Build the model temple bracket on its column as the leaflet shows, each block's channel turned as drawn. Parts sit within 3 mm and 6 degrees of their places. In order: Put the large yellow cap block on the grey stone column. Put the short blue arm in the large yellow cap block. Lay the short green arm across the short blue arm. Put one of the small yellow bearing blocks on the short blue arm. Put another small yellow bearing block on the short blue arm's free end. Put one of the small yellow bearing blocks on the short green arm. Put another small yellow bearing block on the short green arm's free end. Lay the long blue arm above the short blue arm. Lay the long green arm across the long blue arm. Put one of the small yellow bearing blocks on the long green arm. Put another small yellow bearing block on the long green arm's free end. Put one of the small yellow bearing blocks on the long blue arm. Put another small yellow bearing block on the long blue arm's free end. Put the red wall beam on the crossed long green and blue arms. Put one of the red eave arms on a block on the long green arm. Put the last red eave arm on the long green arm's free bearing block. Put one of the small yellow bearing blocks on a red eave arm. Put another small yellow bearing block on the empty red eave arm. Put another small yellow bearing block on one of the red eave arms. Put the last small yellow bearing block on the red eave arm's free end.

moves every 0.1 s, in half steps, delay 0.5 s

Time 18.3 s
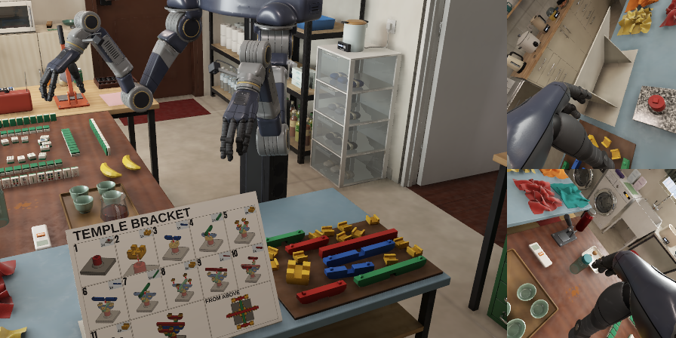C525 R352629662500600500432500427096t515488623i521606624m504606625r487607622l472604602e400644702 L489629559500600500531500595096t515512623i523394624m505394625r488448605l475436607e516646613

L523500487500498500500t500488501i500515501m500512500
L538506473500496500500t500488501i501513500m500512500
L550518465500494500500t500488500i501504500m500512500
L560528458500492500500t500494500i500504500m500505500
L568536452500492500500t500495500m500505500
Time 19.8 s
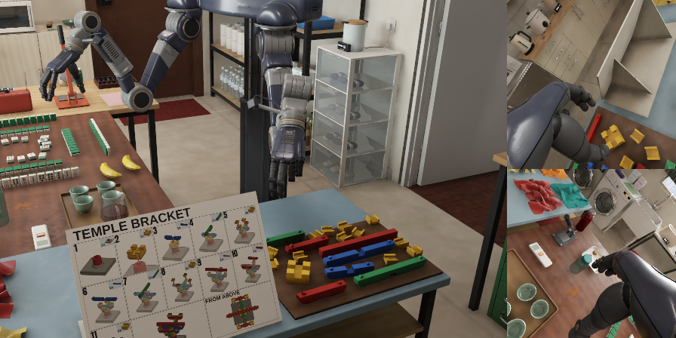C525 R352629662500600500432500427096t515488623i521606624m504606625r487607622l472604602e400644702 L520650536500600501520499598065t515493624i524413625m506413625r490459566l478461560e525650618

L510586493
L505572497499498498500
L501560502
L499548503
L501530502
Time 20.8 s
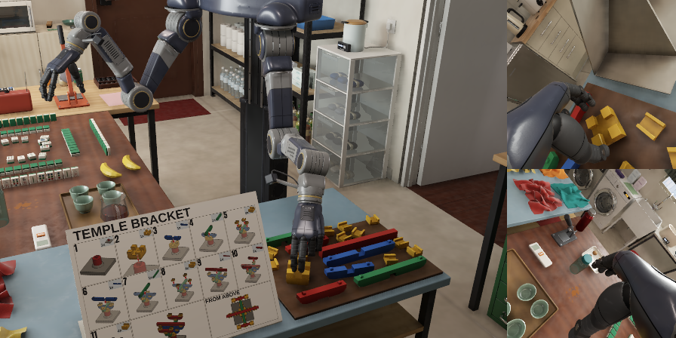C525 R352629662500600500432500427096t515488623i521606624m504606625r487607622l472604602e400644702 L530693528500600500515500599065t515493624i524413625m506413625r490459566l478461560e524655628

L497516504
L499522503
L501522502
L502520504
L501514502
L501510502
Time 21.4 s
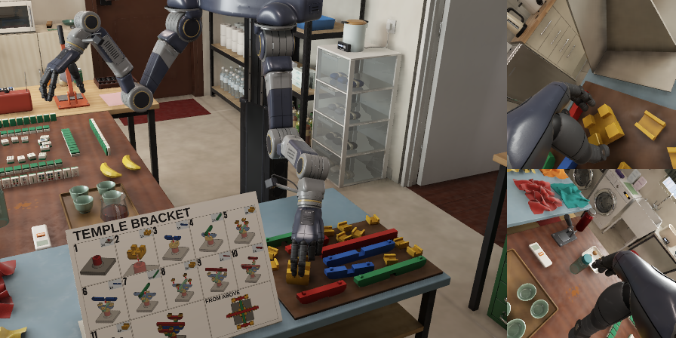C525 R352629662500600500432500427096t515488623i521606624m504606625r487607622l472604602e400644702 L530695528500600500515500599065t515493624i524413625m506413625r490459566l478461560e524656629

L499506503
hold
hold
L501498502t500496500i500504500m500504500
Lt500495500i500505500m500505500
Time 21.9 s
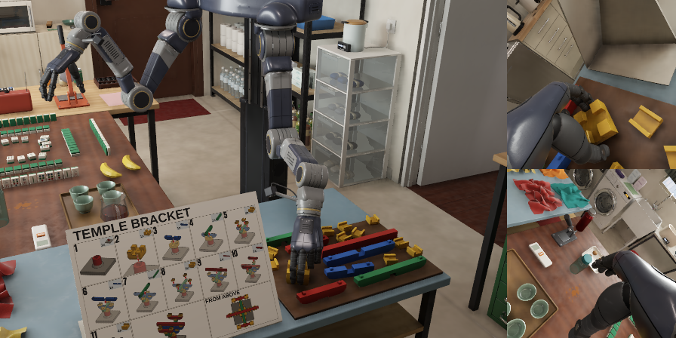C525 R352629662500600500432500427096t515488623i521606624m504606625r487607622l472604602e400644702 L530700528500600500515500599065t515493624i524413625m506413625r490459566l478461560e524656629

Lt500495500i500505500m500505500
Lt500495500i500505500m500505500
Lt500496500i500505500m501505500
Lt500501500i500501500m501505500
Lt500495500i500502500m500502500
Lt501488499i500504500m500503499r500500497l501499498
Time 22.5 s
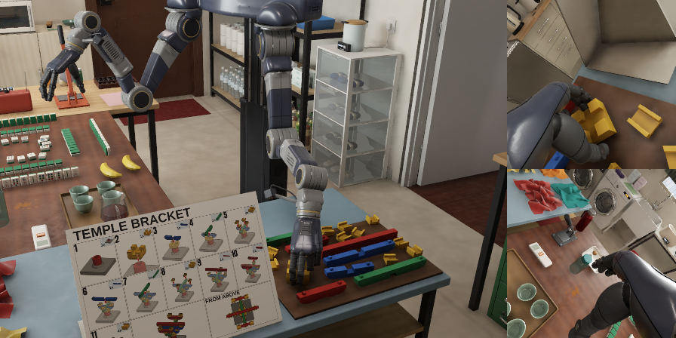C525 R352629662500600500432500427096t515488623i521606624m504606625r487607622l472604602e400644702 L530701528500600500515500599058t515490624i524417625m506417625r490459566l478461560e524656630

Lt501481498i499507499m499506498
Lt501484498r500500497l501499497
Lt501483498i499510499m500509498r500500497
Ll500500498
Lr500500497l500500498
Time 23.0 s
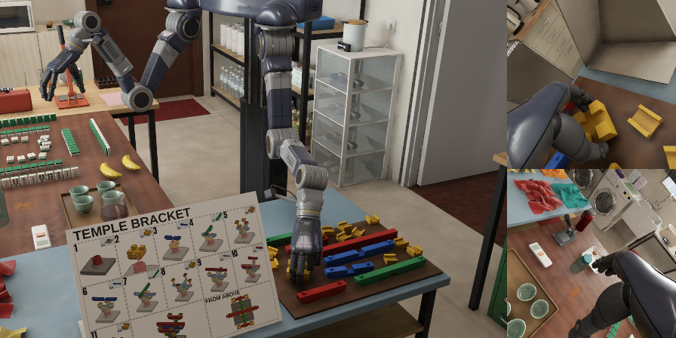C525 R352629662500600500432500427096t515488623i521606624m504606625r487607622l472604602e400644702 L530701528500600500515500599052t515487624i524420626m506420626r490459564l479461558e524656630

L501494502l500500498
L500478504r500499497l500499498
L498460510
L488454530498496501500r500499498l500499498
L477456553500492500500
L466462572500488500500i500509499r500499498l500499498
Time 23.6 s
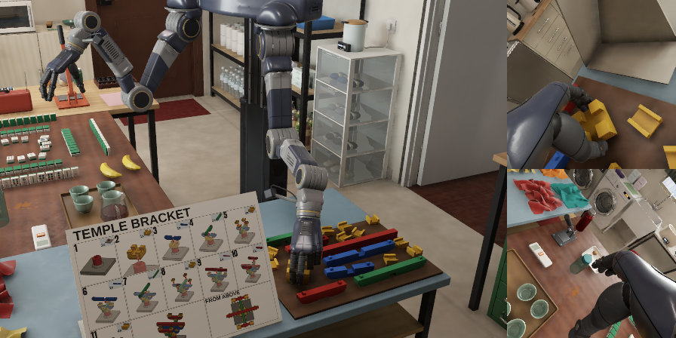C525 R352629662500600500432500427096t515488623i521606624m504606625r487607622l472604602e400644702 L530701528500600500515500599051t515487625i524421625m507420625r490459560l479460555e524656630

L453466583501486502500
L444472587503484501500
L436478584502482499500
L426482576502482499500
L419482566503480501500
